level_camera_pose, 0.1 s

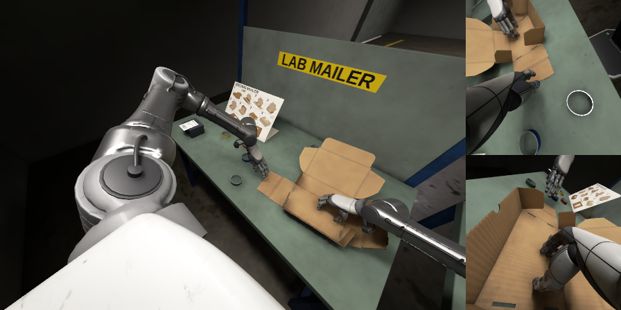R 435 697 304, 0 100 1, -59 0 81, 56, tips 13 15 134, 25 87 135, 7 87 135, -11 87 131. L 75 637 544, -35 92 19, -81 -40 43, 39, tips 30 -105 101, 29 -155 105, 5 -165 110, -19 -156 105. Base. Camera 1565, 0 72 70, 100 0 0
R609674326500600501441500581056t500500500i500500500m500500500r500500500 L519659386465592519419460543039t500500500i500500500m500500500r500500500 B500500500

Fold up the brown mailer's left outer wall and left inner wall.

R609677326500600500441500580052t501505500m500502501 L515663389461589521422455543039t499500500
